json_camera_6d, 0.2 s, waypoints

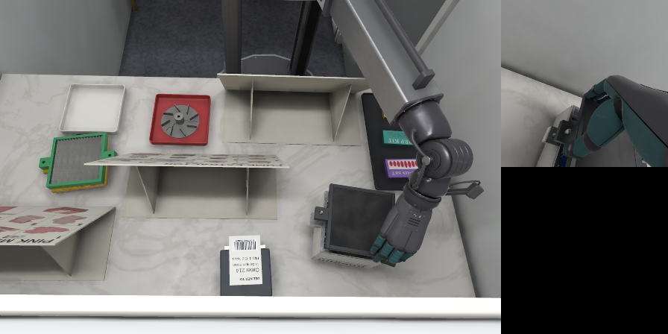R 314 159 736, 0 36 93, -33 88 -34, 84, tips 15 -4 123, 21 94 122, 4 96 123, -13 100 120, -28 89 104. Base. Camera 902, 3 -40 -92
{"arm": {"position": [0.314, 0.159, 0.736], "rotation": [0.944, 0.310, -0.115, -0.330, 0.882, -0.337], "gripper": 0.084, "thumb": [0.015, -0.004, 0.123], "index": [0.021, 0.094, 0.122], "middle": [0.004, 0.096, 0.123], "ring": [-0.013, 0.100, 0.120], "little": [-0.028, 0.089, 0.104]}, "base": [0.000, 0.000, 0.000]}

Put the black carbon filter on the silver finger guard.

{"arm": {"position": [0.314, 0.163, 0.745], "rotation": [0.941, 0.322, -0.103, -0.337, 0.881, -0.332], "gripper": 0.070, "thumb": [0.017, 0.061, 0.104], "index": [0.020, 0.058, 0.121], "middle": [0.005, 0.068, 0.120], "ring": [-0.012, 0.089, 0.122], "little": [-0.028, 0.089, 0.104]}, "base": [0.000, 0.000, 0.000]}
